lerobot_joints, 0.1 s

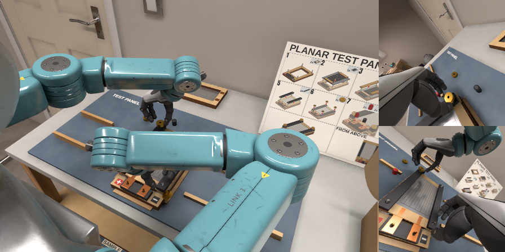R joints 96 20 -94 135 55 -112 125, 382 -66 84, 0 0 -100, 96 -27 0, 30, tips 15 24 124, 24 69 125, 6 70 125. L joints 99 -9 -97 46 72 -115 141, 568 57 85, 0 0 -100, 0 -100 0, 32, tips 15 -23 124, 24 -70 125, 6 -70 125. Torso joints 268. Base. Camera 64 -313 614, 66 35 -67, 47 -88 0
{"right_j1.pos": 96.1, "right_j2.pos": 19.9, "right_j3.pos": -93.7, "right_j4.pos": 135.1, "right_j5.pos": 55.1, "right_j6.pos": -112.1, "right_j7.pos": 125.4, "right_grip.pos": 32, "right_thumb_x.pos": 15.0, "right_thumb_y.pos": 24.1, "right_thumb_z.pos": 124.2, "right_index_x.pos": 23.7, "right_index_y.pos": 69.3, "right_index_z.pos": 125.2, "right_middle_x.pos": 6.4, "right_middle_y.pos": 69.6, "right_middle_z.pos": 125.2, "left_j1.pos": 99.0, "left_j2.pos": -9.3, "left_j3.pos": -96.8, "left_j4.pos": 45.9, "left_j5.pos": 72.2, "left_j6.pos": -115.0, "left_j7.pos": 141.2, "left_grip.pos": 33, "left_thumb_x.pos": 14.9, "left_thumb_y.pos": -23.4, "left_thumb_z.pos": 124.0, "left_index_x.pos": 23.6, "left_index_y.pos": -70.0, "left_index_z.pos": 125.1, "left_middle_x.pos": 6.5, "left_middle_y.pos": -70.0, "left_middle_z.pos": 125.2, "t1.pos": 267.6, "forward.pos": 0.0, "left.pos": 0.0, "turn_left.pos": 0.0}

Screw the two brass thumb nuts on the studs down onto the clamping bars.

{"right_j1.pos": 98.2, "right_j2.pos": 19.9, "right_j3.pos": -93.3, "right_j4.pos": 135.2, "right_j5.pos": 57.5, "right_j6.pos": -111.6, "right_j7.pos": 125.7, "right_grip.pos": 33, "right_thumb_x.pos": 15.1, "right_thumb_y.pos": 23.2, "right_thumb_z.pos": 124.1, "right_index_x.pos": 23.6, "right_index_y.pos": 70.2, "right_index_z.pos": 125.1, "right_middle_x.pos": 6.4, "right_middle_y.pos": 70.2, "right_middle_z.pos": 125.2, "left_j1.pos": 100.6, "left_j2.pos": -9.4, "left_j3.pos": -98.0, "left_j4.pos": 46.0, "left_j5.pos": 74.4, "left_j6.pos": -115.0, "left_j7.pos": 141.1, "left_grip.pos": 33, "left_thumb_x.pos": 14.6, "left_thumb_y.pos": -23.2, "left_thumb_z.pos": 124.0, "left_index_x.pos": 23.9, "left_index_y.pos": -69.6, "left_index_z.pos": 125.1, "left_middle_x.pos": 6.5, "left_middle_y.pos": -69.5, "left_middle_z.pos": 124.5, "t1.pos": 266.6, "forward.pos": 0.0, "left.pos": 0.0, "turn_left.pos": 0.0}
